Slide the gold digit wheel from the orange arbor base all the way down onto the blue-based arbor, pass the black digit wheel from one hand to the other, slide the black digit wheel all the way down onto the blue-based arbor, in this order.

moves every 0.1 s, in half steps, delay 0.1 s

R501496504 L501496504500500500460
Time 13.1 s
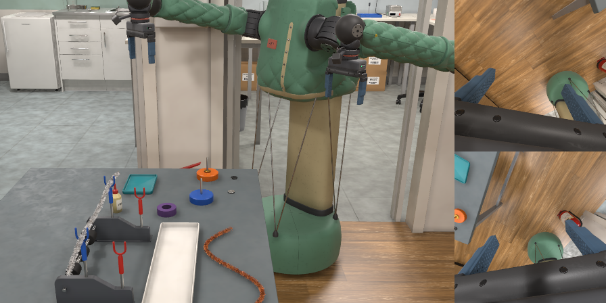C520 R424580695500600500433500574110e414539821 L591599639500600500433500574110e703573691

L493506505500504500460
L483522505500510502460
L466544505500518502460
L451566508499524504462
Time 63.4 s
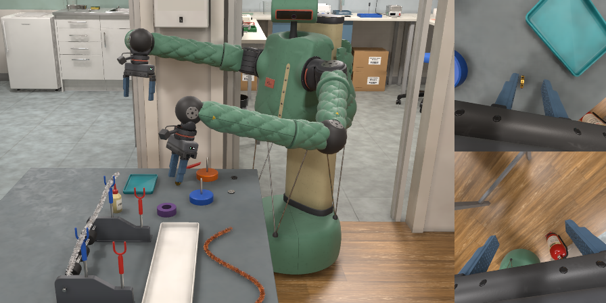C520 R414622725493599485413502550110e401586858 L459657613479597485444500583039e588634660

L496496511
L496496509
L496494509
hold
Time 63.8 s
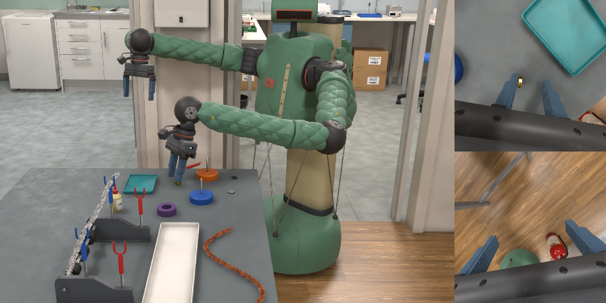C520 R414622725493599485413502550110e401586858 L458657614479597485444500583039e587634660

L499494506
hold
hold
hold
L503502496
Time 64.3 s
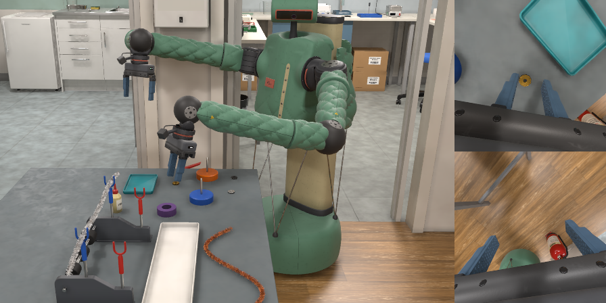C520 R414622725493599485413502550110e401586858 L458657614479597485444500583039e587634660

L506510491
L506514493
L502512498
L500506502
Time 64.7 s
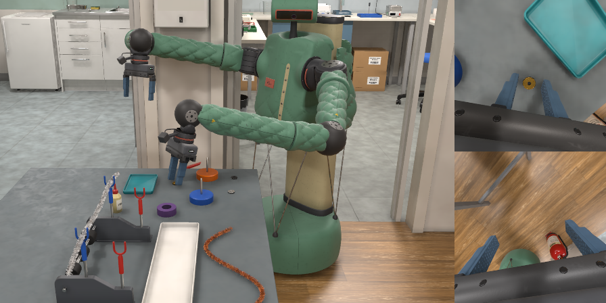C520 R414622725493599485413502550110e401586858 L459660613479597485444500583039e587635660

L500500502
L500498502500500502462
hold
L500498502500500500500
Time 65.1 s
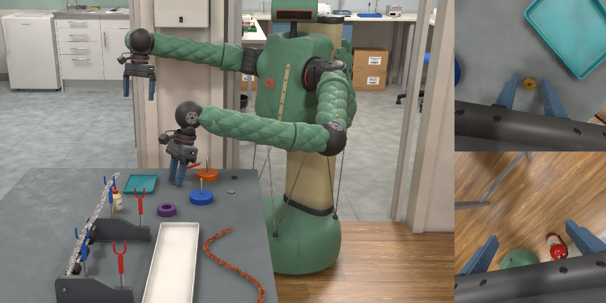C520 R414622725493599485413502550110e401586858 L459660612478596485444500583022e588636660

hold
hold
hold
L501482504
L501464504
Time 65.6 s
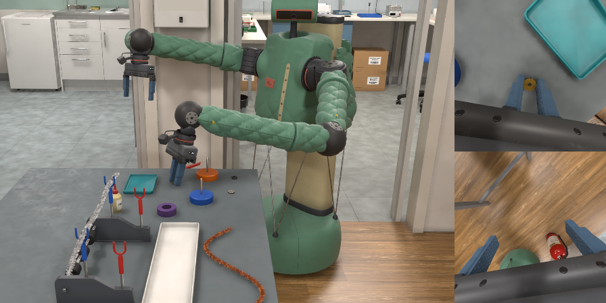C520 R414622725493599485413502550110e401586858 L459660613479597486444500583021e587635660

L500442502e477476501
L500432502e475470501
L502424502e475466501
L501428504e473472503
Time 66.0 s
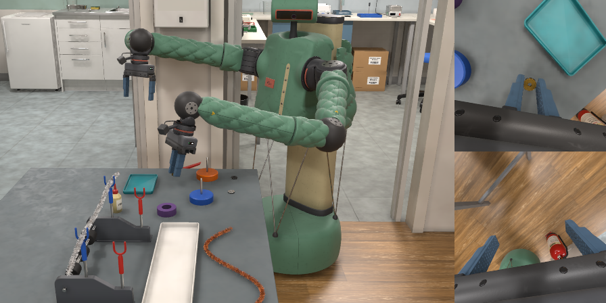C520 R414622725493599485413502550110e401586858 L459649613478597486444500583021e586629660

L502424502
L505432497
L521446476
L538470453
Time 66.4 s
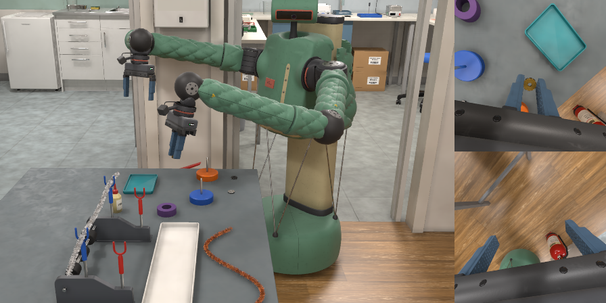C520 R414622725493599485413502550110e401586858 L459635612478597486444500583021e585623659

L553490433
L556500428
L563504421e517496497
L561506425
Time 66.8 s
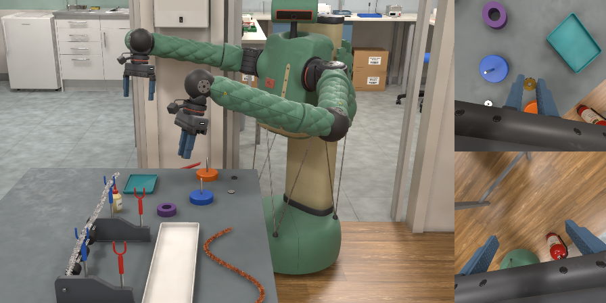C520 R414622725493599485413501550110e401586858 L470634597478597486444499583021e591622658

L547510440
L535520458
L519520479
L507516495
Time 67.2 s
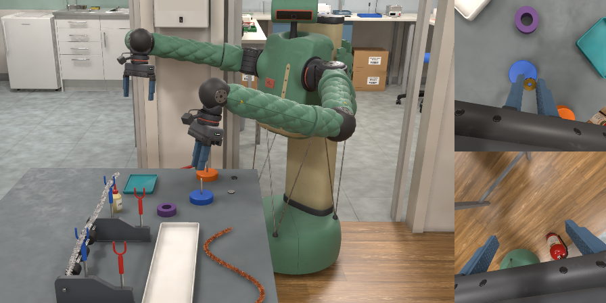C520 R414622725493599485413502550110e401586858 L480638585478597486444500583021e594622658

R499498504 L502510502
L502504502
hold
hold
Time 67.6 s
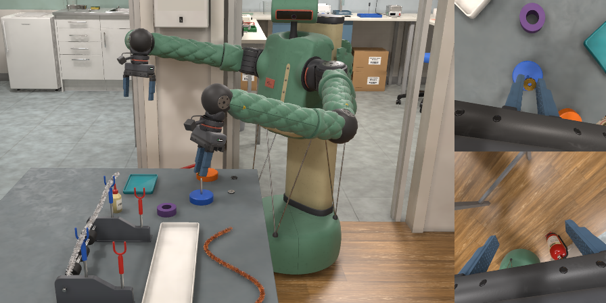C520 R414622725493599485413502550110e401586858 L480640584478597486444500583021e595623658

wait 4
L497496504
hold
hold
hold
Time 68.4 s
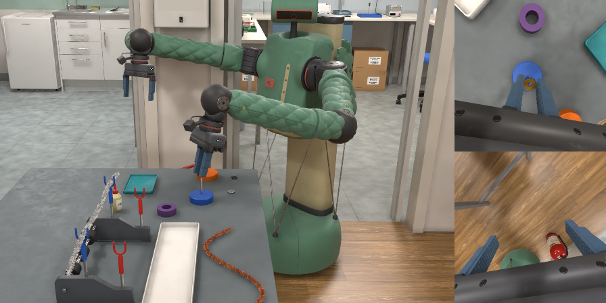C520 R414622725493599485413502550110e401586858 L480640584478597486444500583021e595623658

L503498505
L504504503
L504506503
L502506502
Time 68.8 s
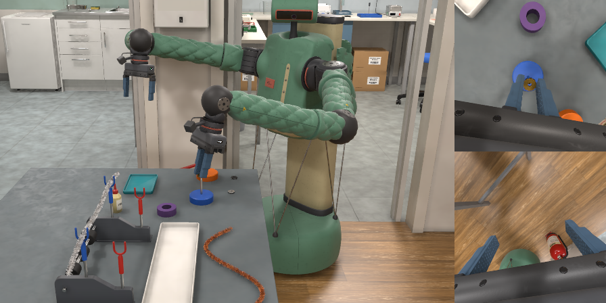C520 R414622725493599485413502550110e401586858 L480642584478597486444500583021e595624658

L501504504
L499504504
L499504504
L501506504
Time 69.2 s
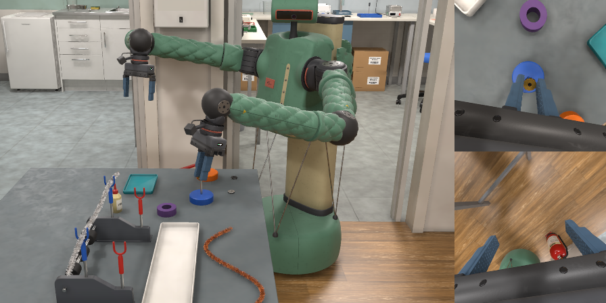C520 R414622725493599485413502550110e401586858 L480644584478597486444500583021e596625658

hold
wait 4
L502494502
L504494503
hold
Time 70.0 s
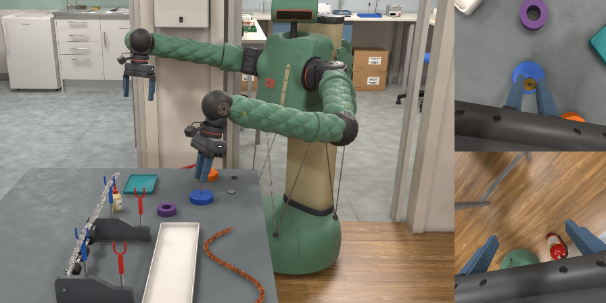C520 R414622725493599485413502550110e401586858 L480644584478597486444500583021e596626658

L502494502
hold
hold
L502512502
L502528502
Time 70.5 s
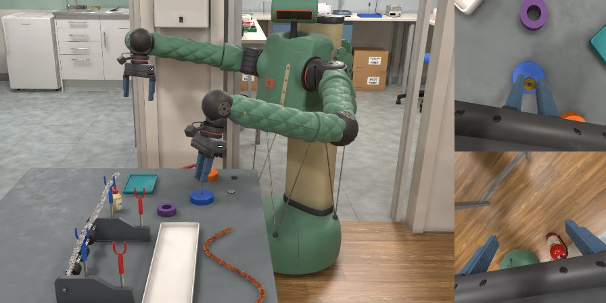C520 R414622725493599485413502550110e401586858 L480645584478597486444500583021e596626658

L502540502
L501542504e487520503
L501530504e487514503
L502516502
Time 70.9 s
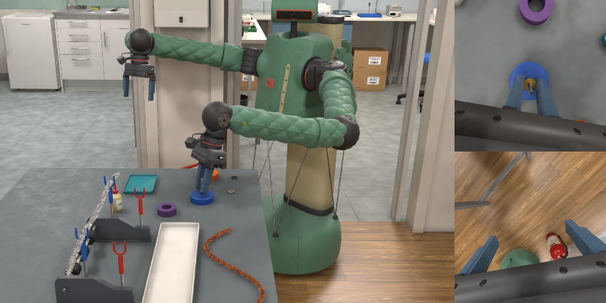C520 R414622725493599485413502550110e401586858 L481654584478597486444500583021e598630658

hold
hold
hold
R512498490498498500460 L500498502500500500517
R528502473498496500460
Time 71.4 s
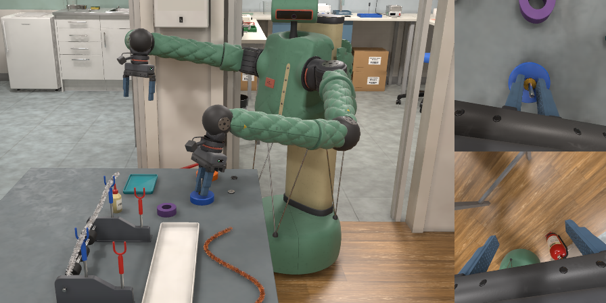C520 R414622725493599485413502550110e401586857 L481655584478597486444500583021e598630658

R545508452498494502460e513504435
R559510435498492502460e519504420 L500494502
R569510424498490502460e523508411 L502478502
R573510423496488501468e525510409 L502456502
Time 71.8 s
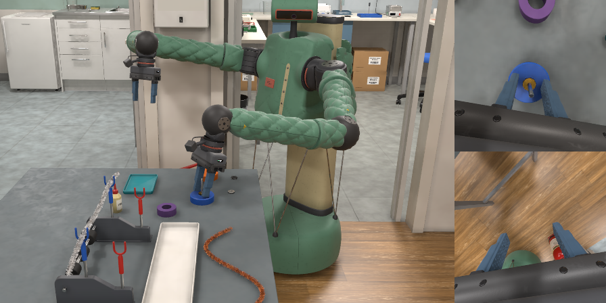C520 R424623713494598483411502545069e404586844 L481655584479597486444500583038e597629658

R573510425496488501500e529510410 L501424504
R573508423496490501500e534512407 L501402506502500502500
R574510421496490501500e538512406 L507406508509496506500
R573508423495490503500 L514430509518494510500
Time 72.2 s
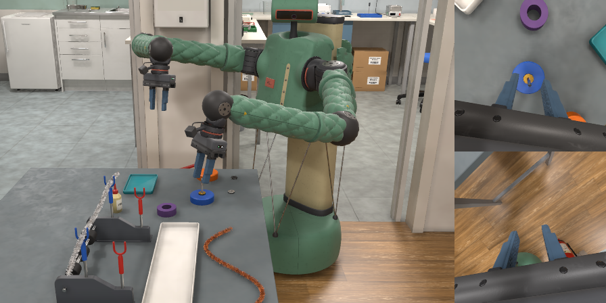C520 R440626696494598481408502538038e411586827 L481639585477596487444498583038e595623657

R573510423495488503500 L520456512526494514500
R574512421496488501500 L522470513531492519500
R571510423496490501500e548516414 L522482513533492519500
R573510423496490501500e555512411 L524482513533492519500
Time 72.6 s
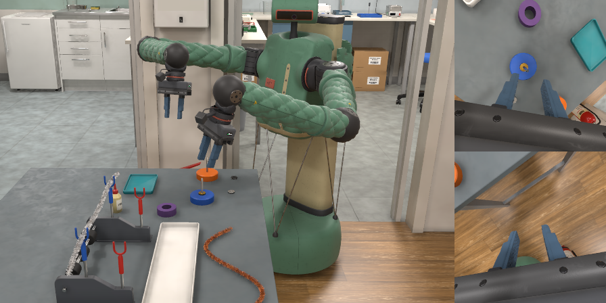C520 R455629679495597478405502530038e420588810 L485631586467594504441476577038e598623657

R575508422494490501500e559514410 L523480515533492519500
R573512423496490501500e563522411 L523478515533490519500
R573510423496488501500e567522414 L521478515533490519500
R571510425496488501500e570520417 L524478513533492519500
